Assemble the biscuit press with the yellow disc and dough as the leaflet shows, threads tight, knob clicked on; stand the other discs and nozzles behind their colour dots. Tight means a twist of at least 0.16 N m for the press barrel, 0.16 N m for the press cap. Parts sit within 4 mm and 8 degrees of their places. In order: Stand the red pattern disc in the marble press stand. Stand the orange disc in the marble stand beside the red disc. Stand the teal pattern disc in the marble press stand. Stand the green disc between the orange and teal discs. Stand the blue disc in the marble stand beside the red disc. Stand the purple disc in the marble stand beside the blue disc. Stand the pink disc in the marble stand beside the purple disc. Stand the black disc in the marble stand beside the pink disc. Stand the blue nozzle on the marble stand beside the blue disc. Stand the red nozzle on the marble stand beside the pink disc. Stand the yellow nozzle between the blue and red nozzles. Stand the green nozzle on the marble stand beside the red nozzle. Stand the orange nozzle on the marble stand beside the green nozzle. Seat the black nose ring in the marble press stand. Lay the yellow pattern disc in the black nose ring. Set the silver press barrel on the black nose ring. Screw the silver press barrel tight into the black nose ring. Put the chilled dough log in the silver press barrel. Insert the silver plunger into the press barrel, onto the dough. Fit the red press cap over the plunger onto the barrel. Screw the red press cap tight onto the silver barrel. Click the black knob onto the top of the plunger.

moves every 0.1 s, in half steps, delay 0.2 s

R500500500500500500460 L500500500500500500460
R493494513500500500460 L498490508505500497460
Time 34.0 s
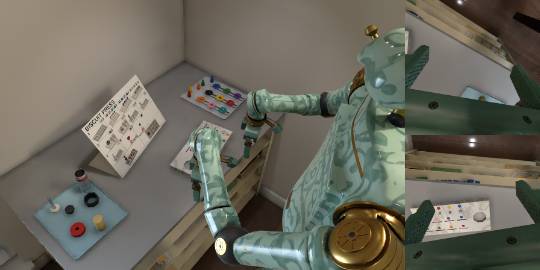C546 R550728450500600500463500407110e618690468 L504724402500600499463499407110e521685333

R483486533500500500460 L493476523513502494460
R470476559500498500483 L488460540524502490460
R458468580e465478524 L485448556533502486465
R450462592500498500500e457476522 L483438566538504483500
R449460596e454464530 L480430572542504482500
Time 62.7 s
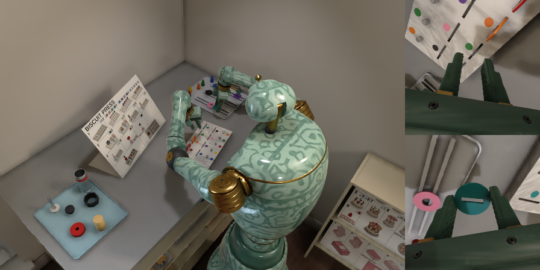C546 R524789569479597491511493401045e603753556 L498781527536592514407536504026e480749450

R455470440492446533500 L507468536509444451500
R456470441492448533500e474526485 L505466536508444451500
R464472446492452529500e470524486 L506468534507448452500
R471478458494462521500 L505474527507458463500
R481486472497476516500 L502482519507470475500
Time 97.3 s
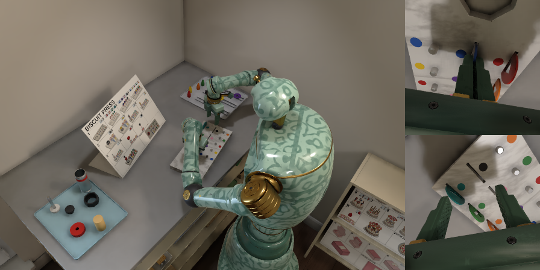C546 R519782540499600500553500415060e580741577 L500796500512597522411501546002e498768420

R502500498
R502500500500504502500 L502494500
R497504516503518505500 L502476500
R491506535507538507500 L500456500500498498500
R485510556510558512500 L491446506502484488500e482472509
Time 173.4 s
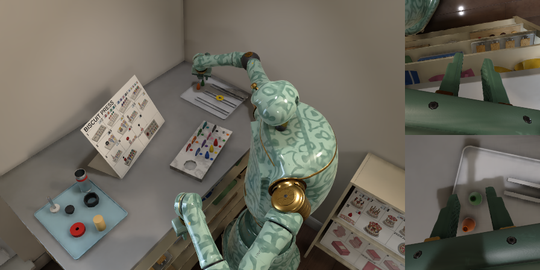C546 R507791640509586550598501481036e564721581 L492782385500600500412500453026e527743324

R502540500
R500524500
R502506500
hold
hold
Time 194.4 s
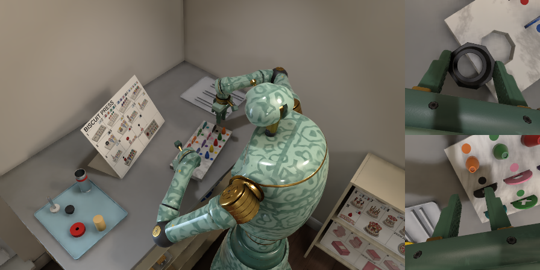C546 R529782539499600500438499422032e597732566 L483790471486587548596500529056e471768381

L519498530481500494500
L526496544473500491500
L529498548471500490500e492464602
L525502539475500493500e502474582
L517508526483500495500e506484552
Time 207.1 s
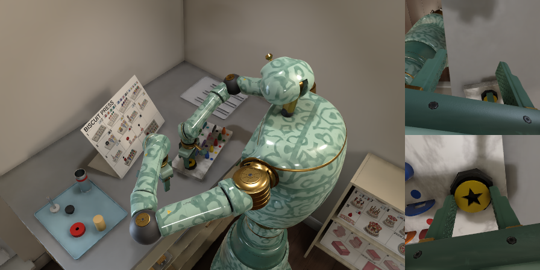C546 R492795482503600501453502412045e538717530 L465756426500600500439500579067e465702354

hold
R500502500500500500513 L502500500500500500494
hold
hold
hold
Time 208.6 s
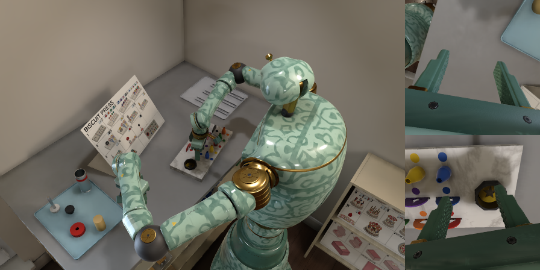C546 R503782484501600501471501404058e546708541 L443761409501600500410501544061e470702342

R533498508500484500500 L407520431498446502500
R513500505500492498500 L411518436498448502500
R504500501 L425514447500454502500
L443512458500466502500
L466506475500480502500
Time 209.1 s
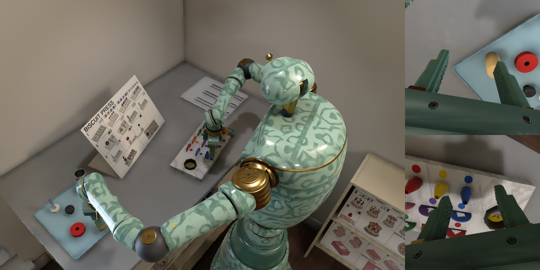C546 R517781489500600500495500400058e554709548 L416766389503600500400503491061e470704343

L486500489
L496498499500498502500
hold
hold
hold
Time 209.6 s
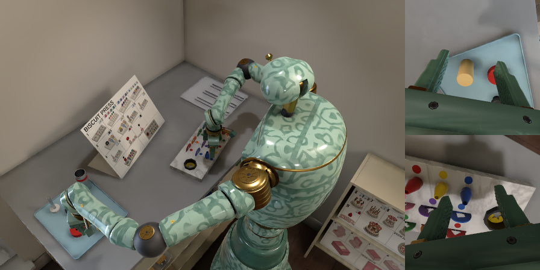C546 R517781488501600500496500400058e554708548 L408768383502600500403502474061e469704346

hold
L500500502
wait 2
L502498500
hold
B500501499
B500504494
B499510485
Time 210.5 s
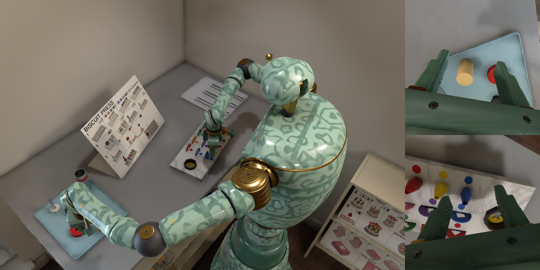C546 R517781488501600500496500400058e554708548 L408768383502600500403502474061e469704346

B498517475
B497525464
B496531455
B496537446
B496542439
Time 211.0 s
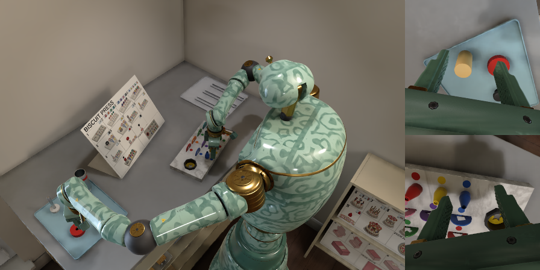C546 R519782487501600500490500400058e560708543 L404768388502600500402502480061e460704348

R500500500 B496546433
B496548430
B496550427
B496549428
B496550428
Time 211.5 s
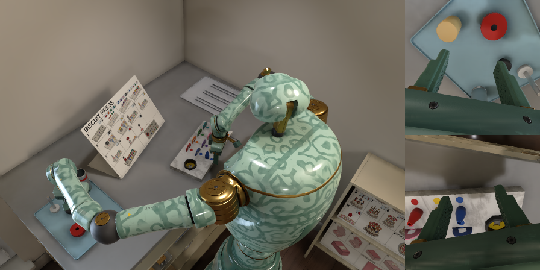C546 R523782479501600500469500405058e576708524 L390768407502600500400502501061e435704356

B496547432
B496543437
B497540442
B497534451
B497528460
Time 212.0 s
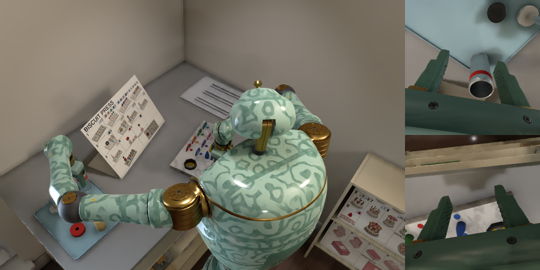C546 R526782468501600500444500417058e589708499 L378768435502600499404502529061e410704372

B497521470
B498513480
B499506491
hold
hold
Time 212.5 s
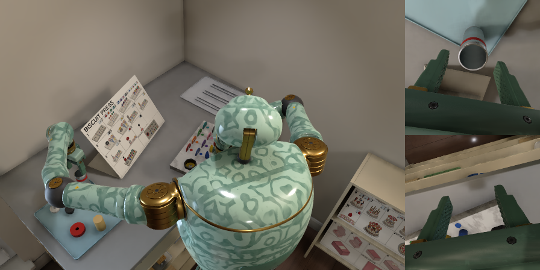C546 R526782462501600500433501425058e592708485 L375768450502600499409502541061e399704383

hold
R520500512500508500500 L500514500500492502500
R541500528500518500500 L501532504501484504500
R566500547500528500500 L503542505502484502500
R581498556500534500500 L502544502500490502500
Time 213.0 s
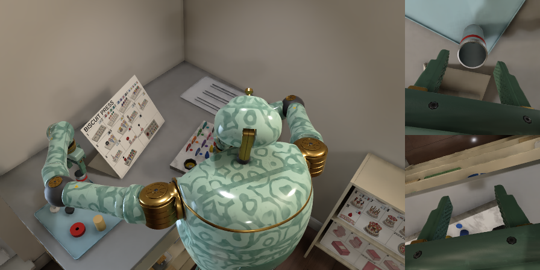C546 R527782462501600500433500426058e594708485 L375768451501600499409502541061e398705384

R586498559500538500500 L500546500
R581500556502536500500 L502546500
R565500545502528500500 L500538498502500500500
R547500531500520500500 L500530498
R524500515500510500500 L500516498
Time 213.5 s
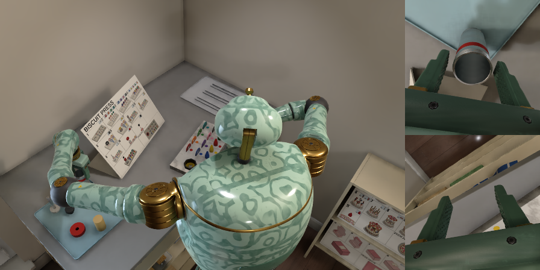C546 R547782477500600500413500450058e616705480 L375781451500600499405500532061e400710386

hold
L500500500
hold
L500498500500500500478
hold
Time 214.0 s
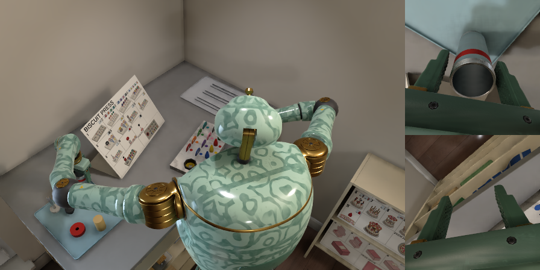C546 R553782481500600500409500459058e622704477 L375785451499600499405500532061e401712386

hold
hold
L500494498
L500470498
L500440500
L502414500
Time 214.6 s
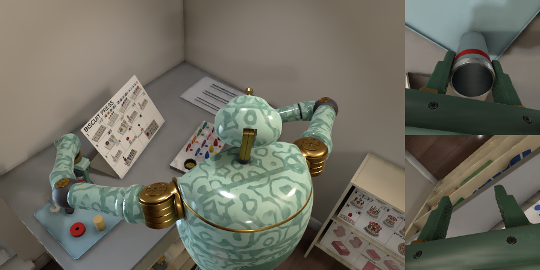C546 R553782481500600500409500459058e622704477 L375785451499600499405500532046e401712386

L502398498
L502394498
L511398496
L544418492
L582448485498498500500
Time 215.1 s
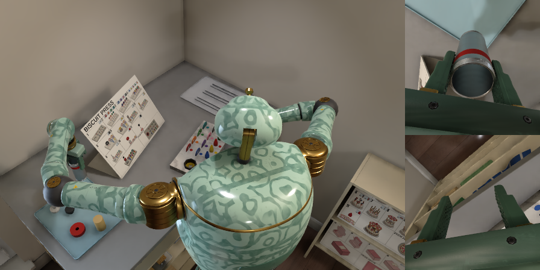C546 R553782481500600500409500458058e622704477 L375764451499600500405499532046e398703383

L609484484
L623508485498498498500e497492485
L630522491496496497500
L633524497
L631522505498498498500
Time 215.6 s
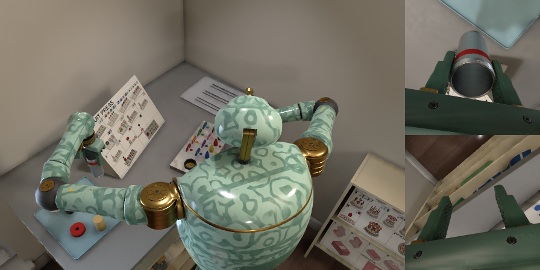C546 R553782481500600500409500458058e622704477 L396753449498600500405499531046e396698377

L633524509498496500500
L629524517498496500500
L630524525
L626522534498498498500
L625522540498496500500
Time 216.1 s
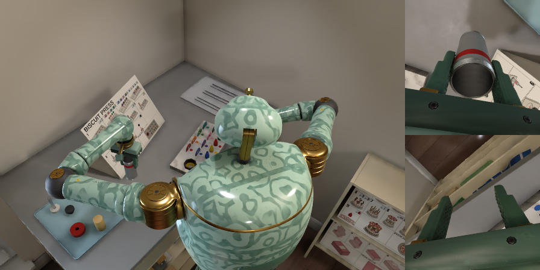C546 R553782481500600500409500459058e622704477 L430759451498600498404499528046e399700387

L621522548500496500500
L618522555500496500500
L613520560
L612520564500498498500
L604520565
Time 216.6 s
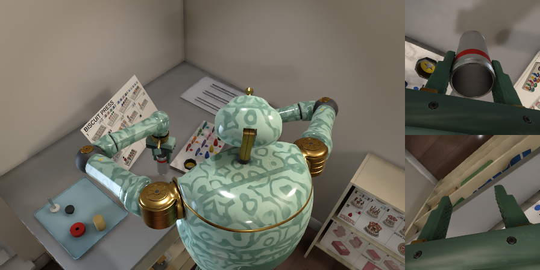C546 R553782481500600500409500458058e622704477 L462766462498600496403499525046e413704413

L592518563502498500500
L575514553502496500500
L559510544
L532506525
L511502508
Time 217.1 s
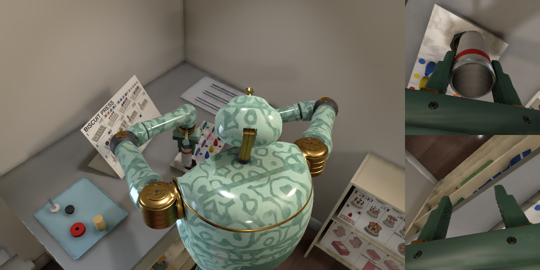C546 R553782481500600500409500458058e622704477 L489771480498600495402499522046e436707432

hold
L498498500
hold
L499502496511500496500
L496508491523500494500
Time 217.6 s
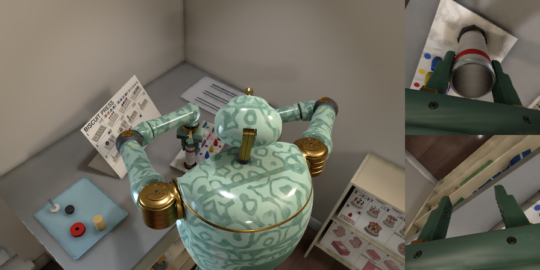C546 R553782481500600500409500458058e622704477 L491772482498600496402499522046e440708434

L494514489528500493500
L496518491522502494500
L499516496511502496500
L500512498504500499500
L500508500
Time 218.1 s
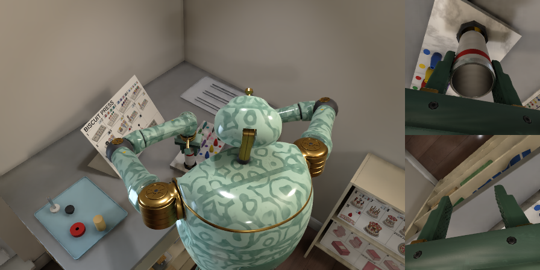C546 R553782481500600500409500458058e622704477 L490775480503599514403500523046e432712429

L499506496
L499502494
L500500492
L498500491
L498502491498500500500
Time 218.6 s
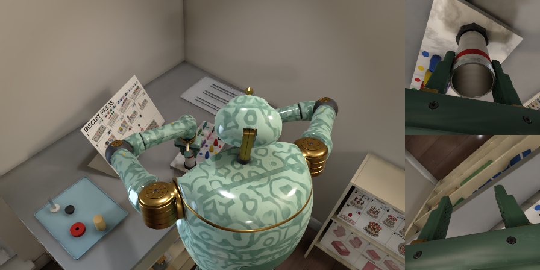C546 R553782481500600500409500458058e622704477 L490777480503599515403500522046e432714428

L501502496494500501500
L502502502487500504500
L503504507485500503500
L502504509485500503500
L502506511487500504500
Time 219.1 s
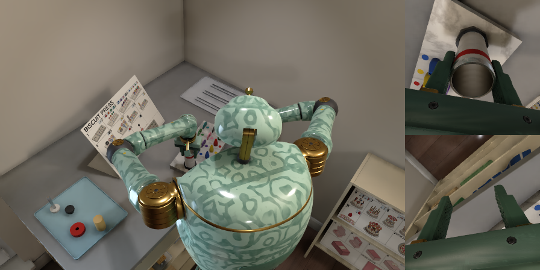C546 R553782481500600500409500459058e622704477 L490778479502600510403500522046e433713428

L504508513487500504500
L502510509
L501510504
L500506500
hold
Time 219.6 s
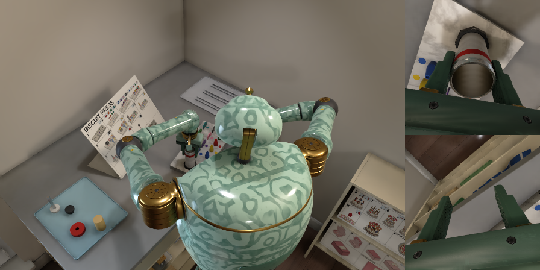C546 R553782481500600500409500458058e622704477 L491780482500600499403500522046e440713432

hold
L500500500500522500500
L500500500500550500500
L500500500502578500500
L500500500502600498500
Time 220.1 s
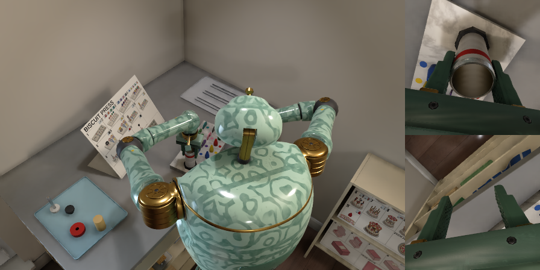C546 R553782481500600500409500458058e622704477 L491781482500600499406500533046e440714432

L500500500502612498500
L500500502502612500500
L502500500502612500500
L500500500500612500500
L500500500500612498500
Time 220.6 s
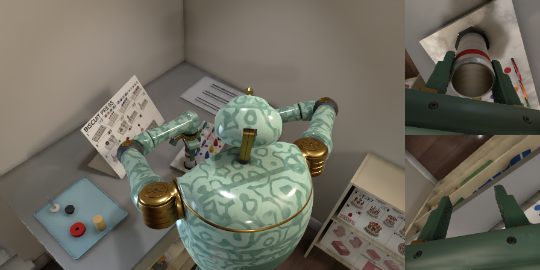C546 R553782481500600500409500458058e622704477 L491781482499600500470500595046e440717431

L500500500500614498500
L502500500500612500500
L502500500500614500500
L500500500500614500500
L500500498500614498500
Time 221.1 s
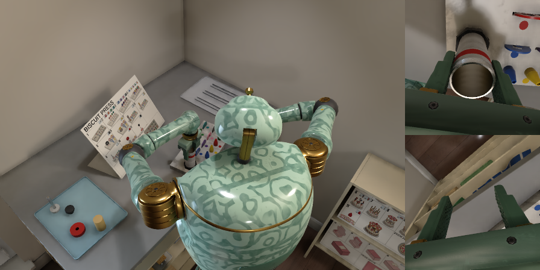C546 R553782481500600500409500458058e622704477 L491781482499600500558500582046e441721430

L500500498500612498500
L500500498500612500500
L500500498500612500500
L500500498500612500500
L500498498500614500500e507518495
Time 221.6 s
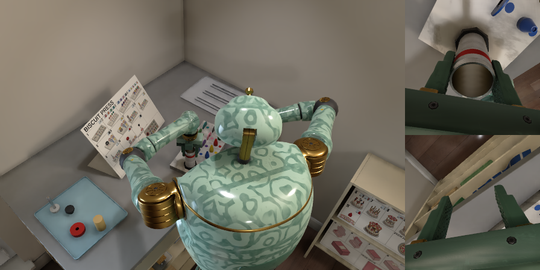C546 R553782481500600500409500459058e622704477 L491781482500600501598500482046e441724429

L500498500500606502500
L498498500500568502500
L498498500
L498498500502504500500
hold
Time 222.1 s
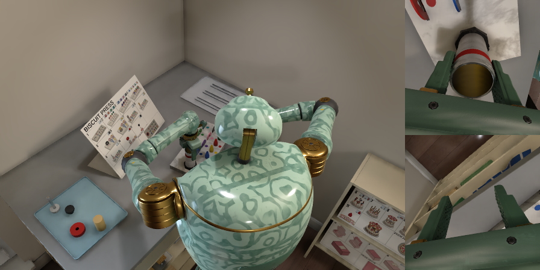C546 R553782481500600500409500458058e622704477 L491781482501600500554500416046e443728428

hold
L498500500500472502513
L498498500500442502500
L498498498500416502500
L500498498500400502500
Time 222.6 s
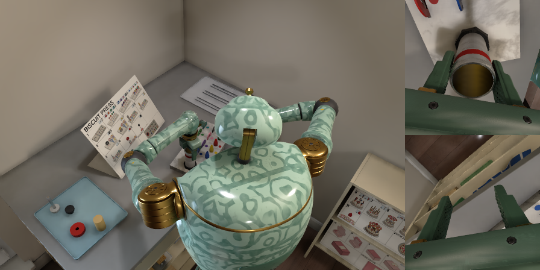C546 R553782481500600500409500458058e622704477 L491781482501600500565500424060e442728428

L500498498498390502500
L500498498498388500500
L500498500500388500500
L500498498500388500500
L500498498498388500500
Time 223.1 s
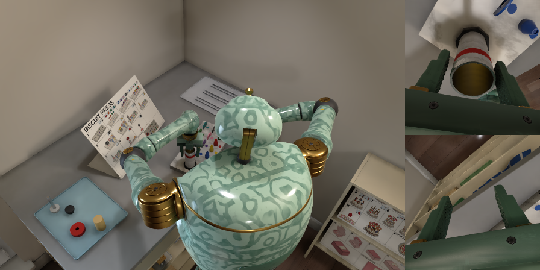C546 R553782481500600500409500458058e622704477 L491781482500600500600500496059e442724429

L500498500498390500500
L500500500500390500500
L500500498500388500500
L500498498500390500500
L500498498498390500500
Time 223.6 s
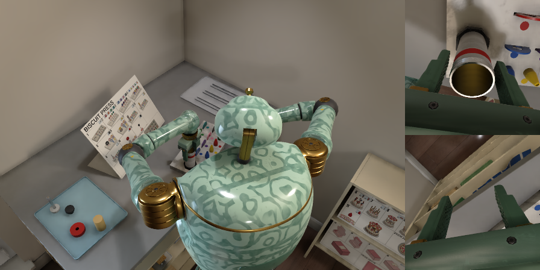C546 R553782481500600500409500458058e622704477 L491781482500600499555500583059e441721430

L500498500498390500500
L500500500500388500500
L500500498500390500500
L500498498500390500500
L500498500498388500500e500492502
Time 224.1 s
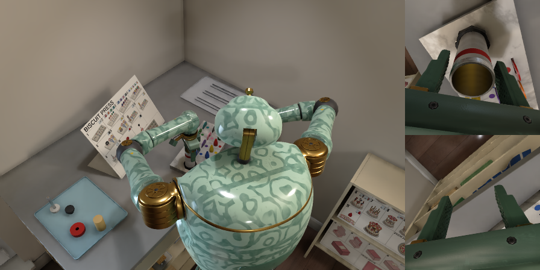C546 R553782481500600500409500458058e622704477 L491781482501600500450500586059e440717431

L500498500498388500500
L500500498500388500500
L500500498500390500500
L500498500500388500500
L500498500500388500500
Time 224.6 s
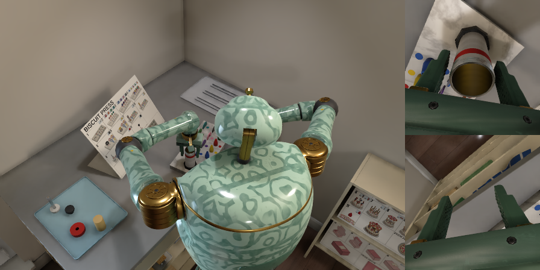C546 R553782481500600500409500458058e622704477 L491781482500600501400500502059e439714432

L500500498500390500500
L500498498500396500500
L500498500500434500500
hold
hold
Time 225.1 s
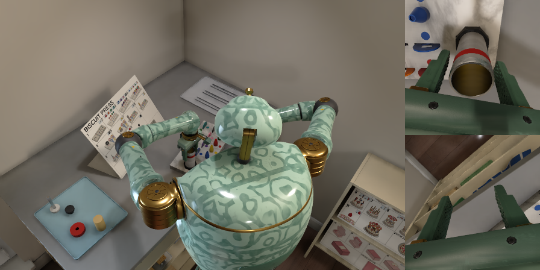C546 R553782481500600500409500458058e622704477 L491781482500600501436500423059e439709434

hold
L500500498
hold
L499500496
L499500496
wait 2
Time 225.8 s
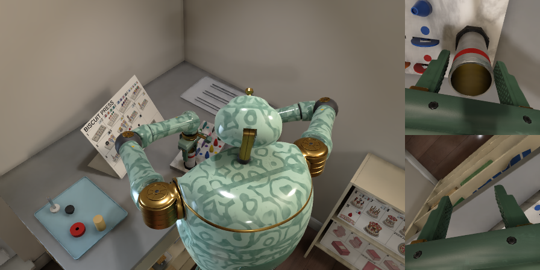C546 R553782481500600500409500458058e622704477 L491781482499600501444500417059e439709434

L502500500500516500480
L502500502500536498500
L502500502500568500500
L500500500500596500500
L500500500500610500493
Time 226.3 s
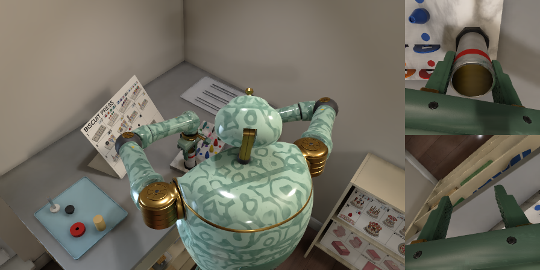C546 R553782481500600500409500458058e622704477 L491781482500600501430501428046e439709433

L500498500502614498504
L500498500500614498500
L500498500500612500500
L502498500500614500500
L502500500502614498500
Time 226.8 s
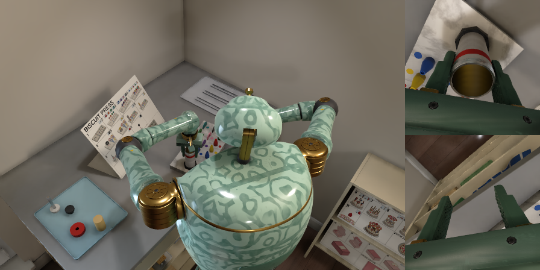C546 R553782481500600500409500458058e622704477 L491781482500600500401500510046e439714432

L500500500502614498500
L500498500500614498500
L502498500500614500500
L502498498502614500500
L500498498502612500500
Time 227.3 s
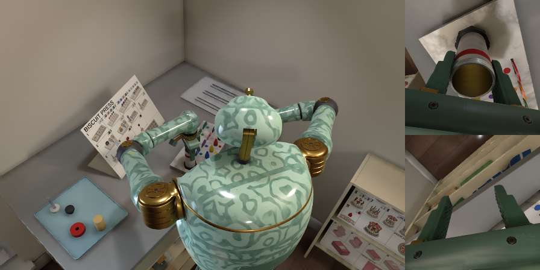C546 R553782481500600500409500459058e622704477 L491781482501600499468501595046e440718431

L500498500500614500500
L500500500500614500500
L500500500500612500500
L500500500502612500500
L500498500502614500500
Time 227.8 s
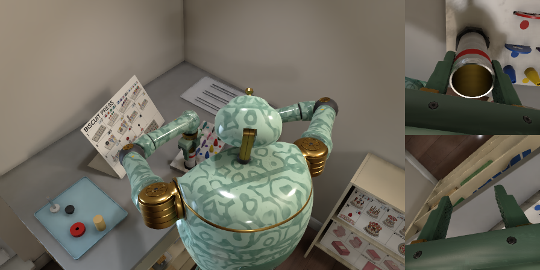C546 R553782481500600500409500458058e622704477 L491781482500600499565501576046e441721430

L500498500502612500500
L500498500500614500500
L500498500502614500500
L500498500502612500500
L498498500502614500500
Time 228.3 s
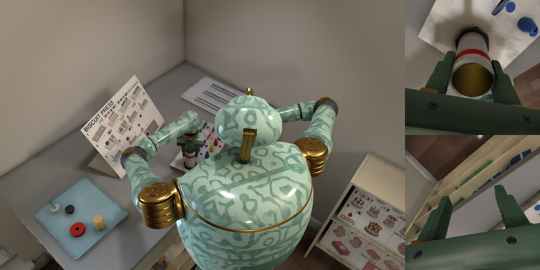C546 R553782481500600500409500458058e622704477 L491781482500600499599500483046e442724429

L498498500502606500500
L500498500502566500500
L500498500502526500500
hold
hold
